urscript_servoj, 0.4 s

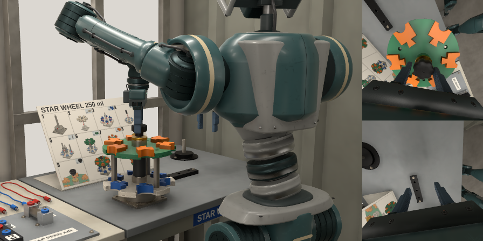R joints 87 36 -92 80 -92 86 122, 540 -196 182, 0 0 -100, -97 -23 0, 59. L joints 118 33 -122 107 -71 69 122, 433 141 231, 0 1 -100, -85 53 1, 54. Torso joints 490. Base. Camera -879 831 527, 83 -53 -18, -54 -84 1
servoj([1.5171, 0.6200, -1.6007, 1.4045, -1.6084, 1.5032, 2.1268]) # right
rq_move(119) # right
servoj([2.0590, 0.5811, -2.1372, 1.8732, -1.2452, 1.2063, 2.1230]) # left
rq_move(130) # left
set_torso([0.490])
set_base([0.000, 0.000, 0.0000])

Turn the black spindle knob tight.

servoj([2.0279, 0.5925, -2.0960, 1.8719, -1.2702, 1.2398, 1.8792]) # left
rq_move(155) # left
set_base([0.000, 0.000, -0.0003])
